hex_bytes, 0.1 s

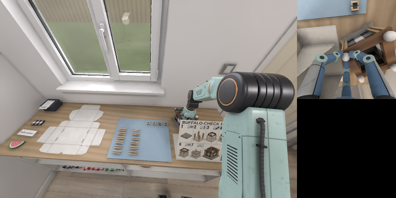R 283 645 442, 1 100 1, 62 -1 79, 18, tips 0 -18 147, 12 7 147, -16 9 147. Base. Camera 790, 0 69 73, 100 0 0

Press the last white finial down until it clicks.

800800800800800800FCD800800800800800800800800800800800800
